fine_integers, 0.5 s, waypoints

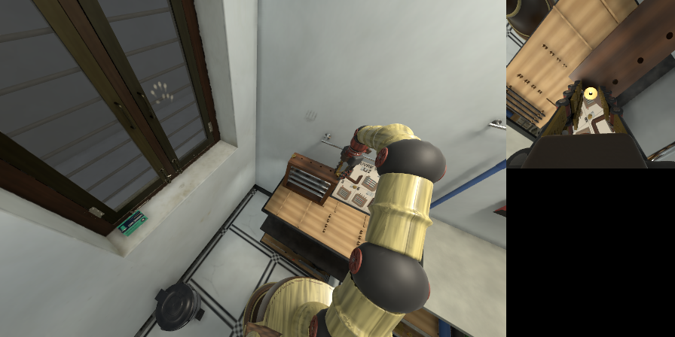R 724 -133 311, 0 1 -100, 88 47 1, 31. Base. Camera 57 207 1058, 62 14 -77, 22 -97 0
72418,-13315,31102,-16087,-26963,-136,3147,0,0,0

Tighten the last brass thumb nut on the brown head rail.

72383,-13362,31120,-6563,-30713,-88,1851,5,11,1
